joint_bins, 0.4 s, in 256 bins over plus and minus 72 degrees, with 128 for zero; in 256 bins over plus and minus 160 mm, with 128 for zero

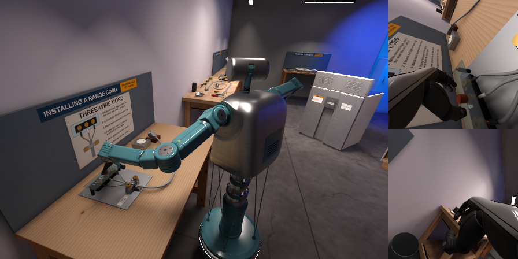R joints 43 109 -93 122 -71 -45 164, 376 -498 132, 65 2 -76, 76 -16 64, 18, tips 17 23 106, 17 70 108, 6 44 75. L joints -26 70 33 73 107 -49 -88, 399 671 91, 32 35 -88, -78 62 -4, 52, tips 15 -13 124, 24 -82 125, 6 -79 126. Torso joints 346. Base. Camera -474 868 723, 65 -61 -45, -67 -74 4

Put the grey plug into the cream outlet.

128 128 128 128 128 128 128 49 128 128 128 128 128 128 128 128 128 125 132 129 138 128 130 133 151 128 131 128 128 125 128 128 124 128 128 128 128 128
